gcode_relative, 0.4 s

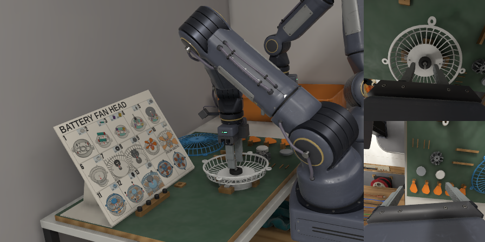R 359 -308 166, 0 0 -100, 98 21 0, 110. L 395 -29 89, 0 1 -100, 7 -100 -1, 47. Base. Camera -223 1109 590, 55 -79 -27, -83 -54 -11

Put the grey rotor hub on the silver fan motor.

T1 G91 G1 X31.5 Y57.9 Z-70.2 A0.0 B0.0 C3.3 S64.1
T2 G91 G1 X-12.7 Y68.5 Z47.4 A0.0 B-0.2 C18.0 S47.0
